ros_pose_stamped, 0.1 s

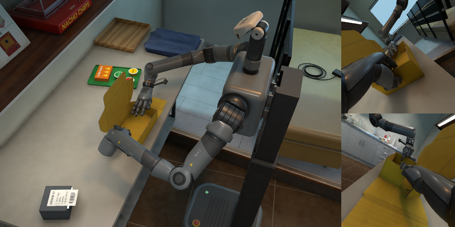R 541 -81 886, -19 37 -91, 8 93 36, 25, tips 50 105 74, 33 140 100, 6 153 101, -22 144 97. L 536 191 930, 7 -33 -94, -8 94 -33, 0, tips 16 -41 121, 25 -60 125, 6 -47 64, -14 -43 56. Base. Camera -21 1153 2205, 23 -67 -70, -94 -35 2
right_pose: {position: {x: 0.5412, y: -0.0808, z: 0.8863}, orientation: {x: -0.022, y: -0.977, z: -0.185, w: 0.099}}
right_gripper: {position: 0.0246}
right_thumb: {thumb_x: 0.0502, thumb_y: 0.1052, thumb_z: 0.0742}
right_index: {index_x: 0.0329, index_y: 0.1399, index_z: 0.1002}
right_middle: {middle_x: 0.0056, middle_y: 0.1527, middle_z: 0.1015}
right_ring: {ring_x: -0.0218, ring_y: 0.1440, ring_z: 0.0972}
left_pose: {position: {x: 0.5357, y: 0.1914, z: 0.9301}, orientation: {x: -0.047, y: 0.984, z: -0.168, w: 0.027}}
left_gripper: {position: 0.0000}
left_thumb: {thumb_x: 0.0158, thumb_y: -0.0408, thumb_z: 0.1210}
left_index: {index_x: 0.0247, index_y: -0.0601, index_z: 0.1250}
left_middle: {middle_x: 0.0056, middle_y: -0.0467, middle_z: 0.0638}
left_ring: {ring_x: -0.0136, ring_y: -0.0431, ring_z: 0.0565}
base: {forward: 0.0000, left: 0.0000, turn_left: 0.000}

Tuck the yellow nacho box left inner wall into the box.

right_pose: {position: {x: 0.5422, y: -0.0804, z: 0.8781}, orientation: {x: -0.020, y: -0.978, z: -0.180, w: 0.100}}
right_gripper: {position: 0.0255}
right_thumb: {thumb_x: 0.0529, thumb_y: 0.1043, thumb_z: 0.0745}
right_index: {index_x: 0.0329, index_y: 0.1409, index_z: 0.0982}
right_middle: {middle_x: 0.0056, middle_y: 0.1527, middle_z: 0.1014}
right_ring: {ring_x: -0.0210, ring_y: 0.1444, ring_z: 0.0969}
left_pose: {position: {x: 0.5353, y: 0.1927, z: 0.9082}, orientation: {x: -0.050, y: 0.986, z: -0.157, w: 0.011}}
left_gripper: {position: 0.0003}
left_thumb: {thumb_x: 0.0178, thumb_y: -0.0458, thumb_z: 0.1200}
left_index: {index_x: 0.0237, index_y: -0.0486, index_z: 0.1205}
left_middle: {middle_x: 0.0056, middle_y: -0.0449, middle_z: 0.0637}
left_ring: {ring_x: -0.0135, ring_y: -0.0431, ring_z: 0.0564}
